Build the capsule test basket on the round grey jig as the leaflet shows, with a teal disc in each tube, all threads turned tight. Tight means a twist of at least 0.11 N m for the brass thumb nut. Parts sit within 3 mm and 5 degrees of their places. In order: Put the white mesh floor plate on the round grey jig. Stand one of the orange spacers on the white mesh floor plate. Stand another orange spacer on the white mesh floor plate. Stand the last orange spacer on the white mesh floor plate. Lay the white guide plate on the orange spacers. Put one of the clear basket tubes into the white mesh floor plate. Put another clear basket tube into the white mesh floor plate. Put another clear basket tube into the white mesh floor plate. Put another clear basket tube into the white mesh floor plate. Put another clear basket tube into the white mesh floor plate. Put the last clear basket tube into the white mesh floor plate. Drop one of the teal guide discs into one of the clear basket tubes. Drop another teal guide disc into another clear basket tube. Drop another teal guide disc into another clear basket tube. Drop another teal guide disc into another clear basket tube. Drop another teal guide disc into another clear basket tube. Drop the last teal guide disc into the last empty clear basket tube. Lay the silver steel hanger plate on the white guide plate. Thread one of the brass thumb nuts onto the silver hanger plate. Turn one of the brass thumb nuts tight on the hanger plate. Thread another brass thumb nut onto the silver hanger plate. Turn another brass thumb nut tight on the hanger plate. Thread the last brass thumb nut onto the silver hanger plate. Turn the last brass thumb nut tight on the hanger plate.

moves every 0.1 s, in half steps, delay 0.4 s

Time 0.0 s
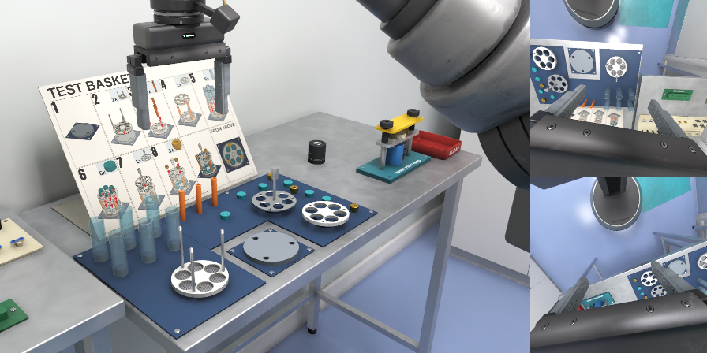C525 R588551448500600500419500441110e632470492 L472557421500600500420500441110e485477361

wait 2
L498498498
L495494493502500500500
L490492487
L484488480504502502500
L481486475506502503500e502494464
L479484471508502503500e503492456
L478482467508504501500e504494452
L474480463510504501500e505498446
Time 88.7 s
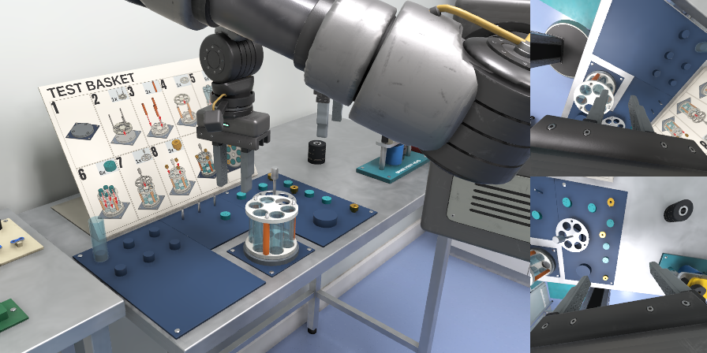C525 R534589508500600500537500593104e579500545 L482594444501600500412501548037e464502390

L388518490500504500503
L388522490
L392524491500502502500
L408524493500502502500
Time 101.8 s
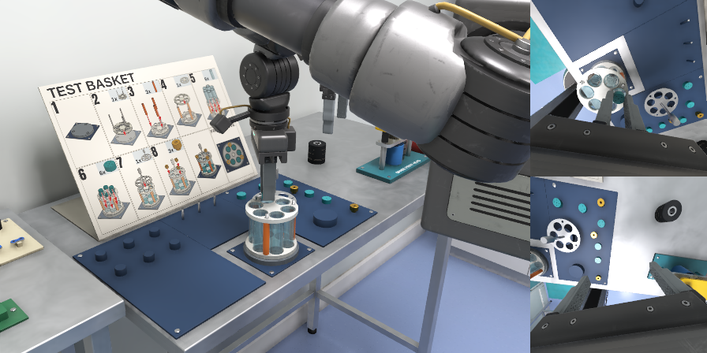C525 R538589514500600500537500593104e584499547 L502603455500600500486500599020e473504409

hold
hold
hold
L500500498500500500510
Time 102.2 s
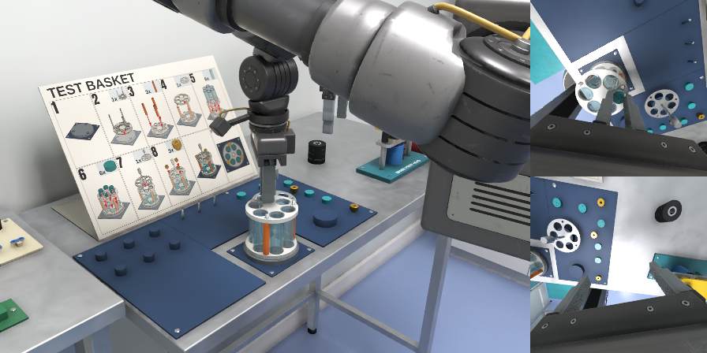C525 R538589514500600500537500593104e584499547 L501604455500600500486500599020e473506409

L500500498500500500509
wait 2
R499498494500498500495 L500490500
R498494486500494500500 L498474498
R495494473500486500485 L491458489
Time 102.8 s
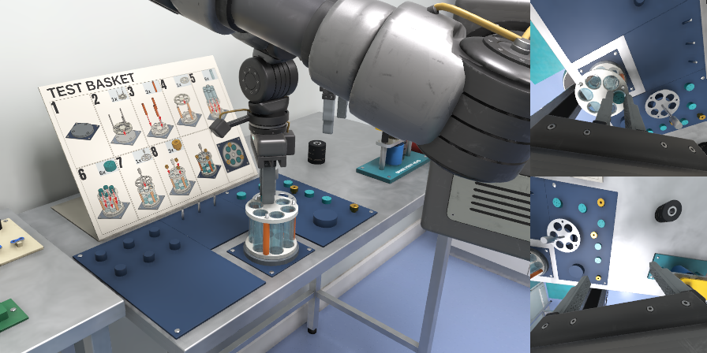C525 R538589514500600500537500593104e584499547 L501605455500600500486500599023e473506409

R491504461502480500500 L481450471e493456461
R488520452500474500486 L467448454
R486538448500470500500 L455450438
R490554452500466500485 L445460427
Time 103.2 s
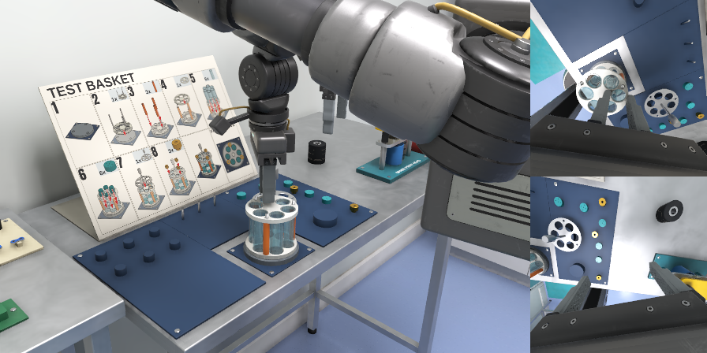C525 R537589512500600499535500594092e583498546 L501602455500600500486500599029e472503407

R491570461500464500500 L436472415
R494582469500464500485 L433484407e469486391
R495590475500464500500 L431490405e474492388
R496584481500468500491 L429494403e478498386
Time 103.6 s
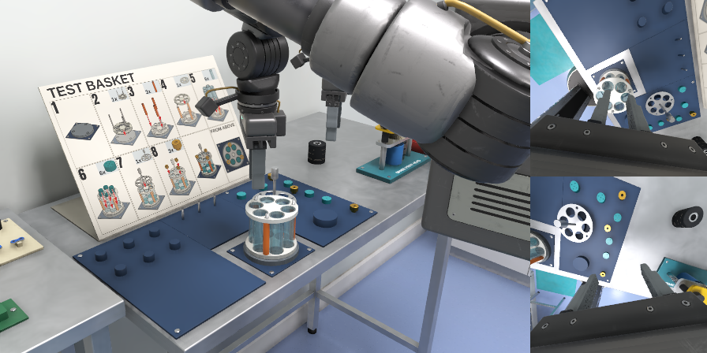C525 R536592504500600500519500598075e576500543 L496593447500600500486500599029e470496398

R498570488500472502500 L429496403e482504387
R499552494500480502496 L429498403e488508388
R500536496500486502500 L431502405e493514392
R500520498500492500500 L438504414e498518405
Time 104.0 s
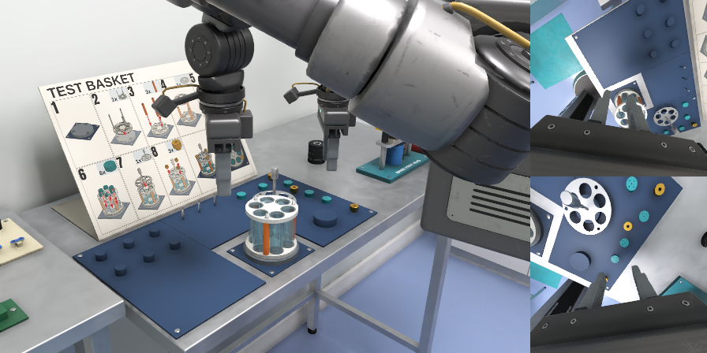C525 R534610497501600500491500600040e564515540 L481588427500600500486500599029e462493370

L449506427e501516424
R500502500 L461504445e503512444
L472504462e503510462
L484502480e502504480
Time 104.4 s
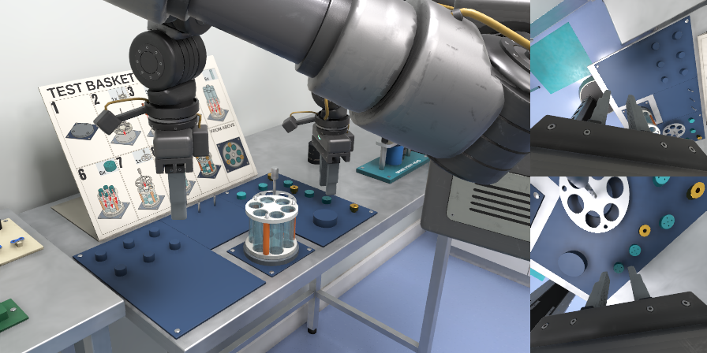C525 R534620495500600500479500598034e562520540 L468588409500600500486500599029e461495353

hold
hold
L500500500
hold
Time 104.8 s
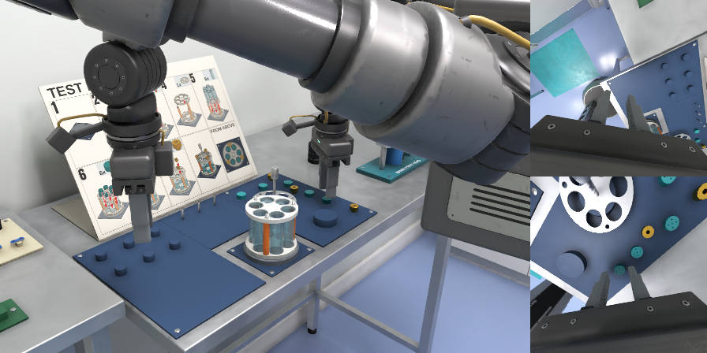C525 R533621495500600500477500597034e562521540 L459589397500600500486500599029e461498340

hold
R500510502
R500520502
R502524502
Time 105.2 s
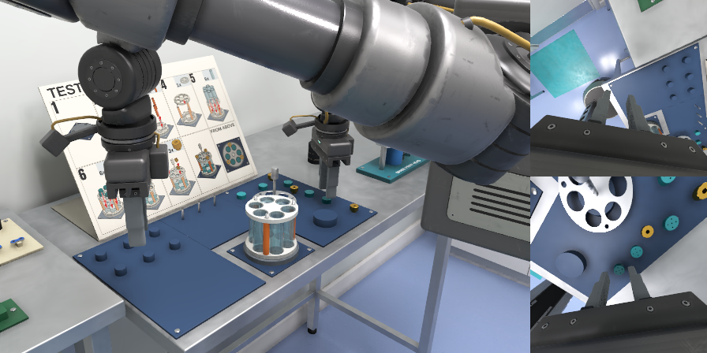C525 R534621495500600500477500597034e562521540 L459589396500600500486500599029e461498339

R500520500
R500512500
hold
hold
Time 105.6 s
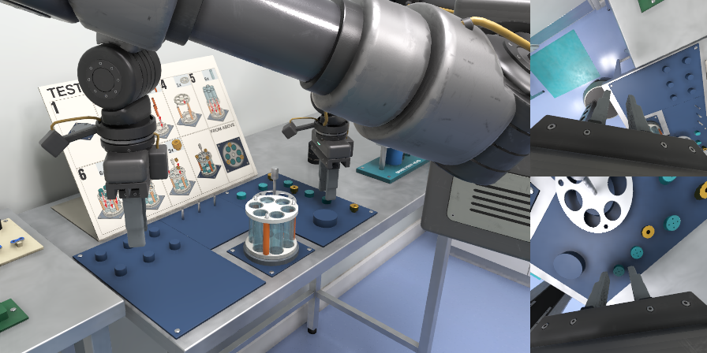C525 R534623495500600500477500597034e561523540 L459589396500600500486500599029e461498339

R500500500500500500482
hold
hold
hold
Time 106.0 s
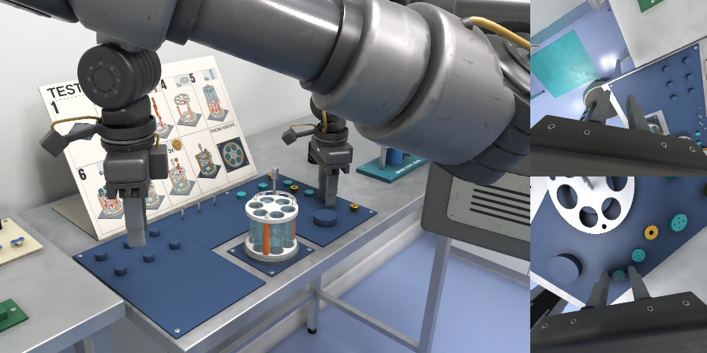C525 R534626495500600500477500597034e561525540 L459589396500600500486500599029e461498339

hold
hold
hold
hold
R499482496500498500500
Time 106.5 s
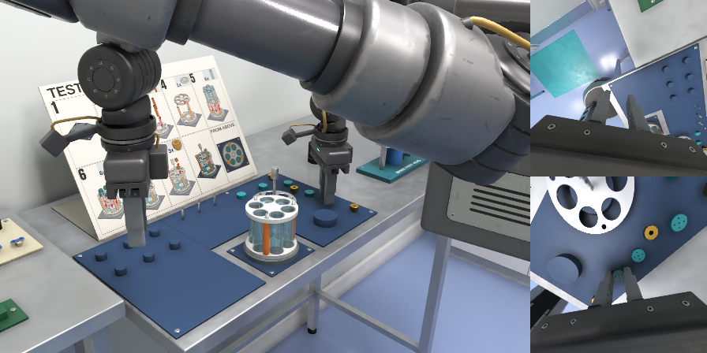C525 R533626496500600500477500597020e561525540 L459589396500600500486500599029e461498339

R495464491500496500500
R490446481500494500500e492452487
R486434468500492500500e485444478
R481424455500488500500e476436463
R475420444500486500500
R470420434500486500500
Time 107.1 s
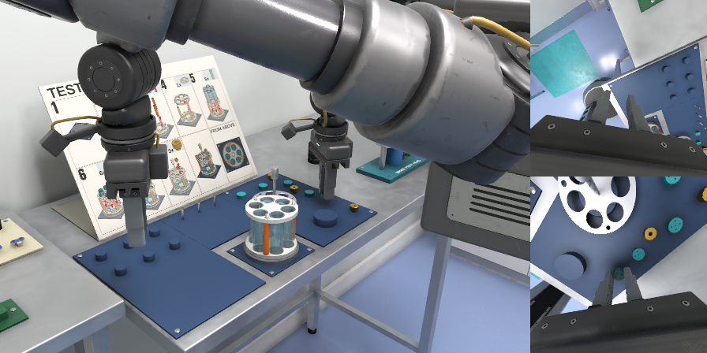C525 R533621494500600500476500597020e561523539 L459589396500600500486500599029e461498339

R465428425500486500500
R462436419500484500500
R460448414500484498500
R457462410500486500500
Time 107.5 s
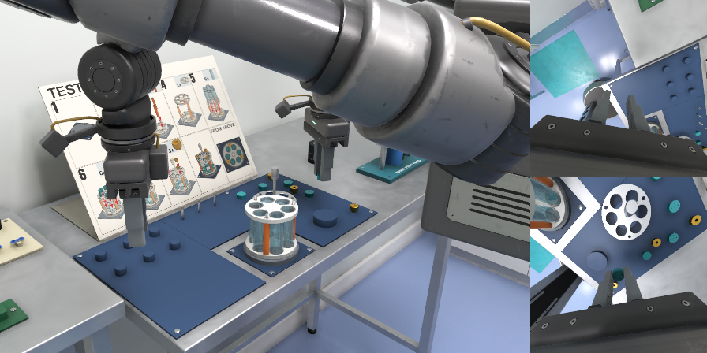C525 R528604483500600500467500594020e555507530 L459589396500600500486500599029e461498339

R455480408498486500500e452484417
R460508414498486500500
R465530425500486500500
R471542440500488500500
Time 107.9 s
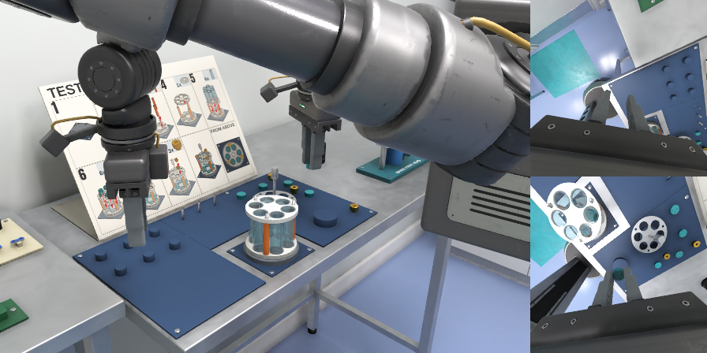C525 R521594469500600501458500591020e549501520 L459589396500600500486500599029e461498340

R477540455500490502500
R488534470498492502500
R494526483
R497514494500498500500
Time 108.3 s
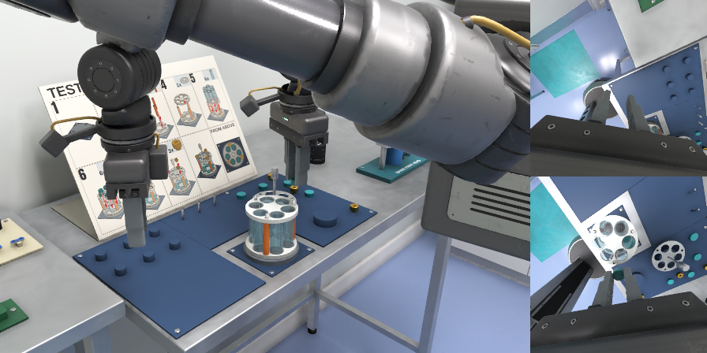C525 R512597451501600501449500586020e537503500 L459589396500600500486500599029e461498340

hold
R500500500
hold
hold
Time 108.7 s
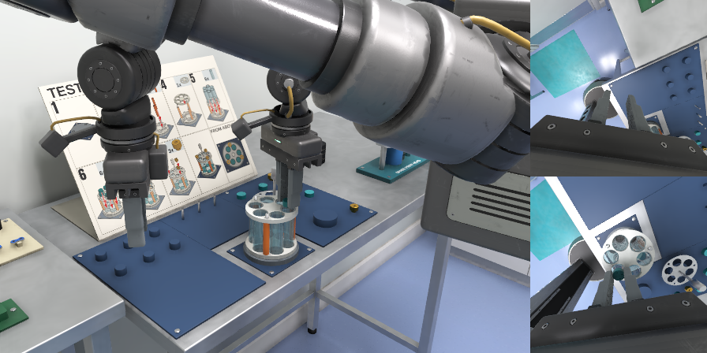C525 R511603446500600500446500584020e534506497 L459589396500600500486500599029e461498340

R500502502
R500504502
R500506500
R500506500
R500506500
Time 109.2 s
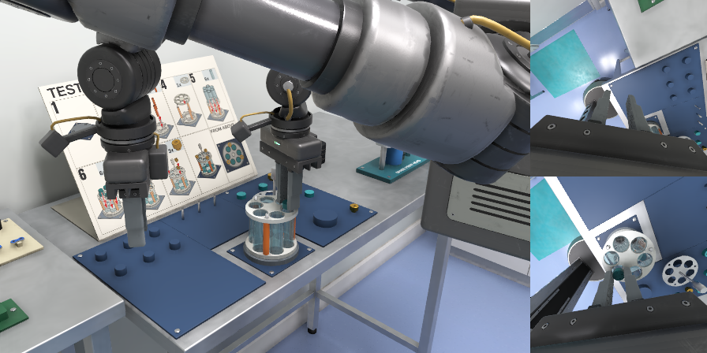C525 R510603446500600500445500584020e534507496 L459589396500600500486500599029e461498340

R500506500
hold
hold
hold
